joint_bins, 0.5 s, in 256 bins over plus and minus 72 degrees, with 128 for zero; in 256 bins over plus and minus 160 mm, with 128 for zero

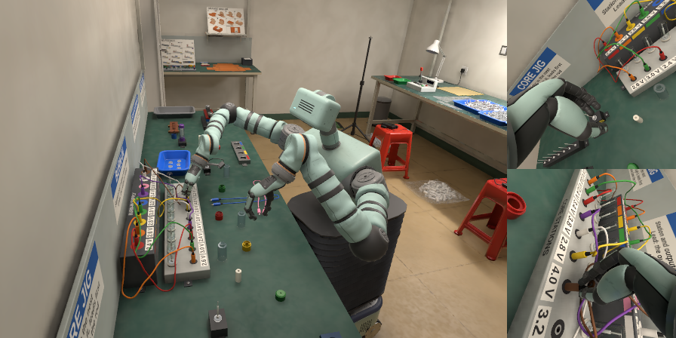R joints 112 78 -85 111 85 -55 32, 637 -188 73, 27 -21 -94, 69 73 3, 0, tips 10 29 105, 21 40 105, 5 41 104. L joints 90 68 -17 107 126 -141 98, 576 252 238, 0 -1 -100, -100 7 0, 21, tips 13 -22 105, 20 -56 106, 5 -56 106. Torso joints 71. Base. Camera 965 901 747, -44 -78 -45, -88 47 5

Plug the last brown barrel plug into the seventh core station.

127 129 128 130 125 129 130 0 128 128 128 128 128 128 128 128 128 128 128 128 128 128 128 128 69 128 128 128 128 128 128 128 128 128 128 128 128 128
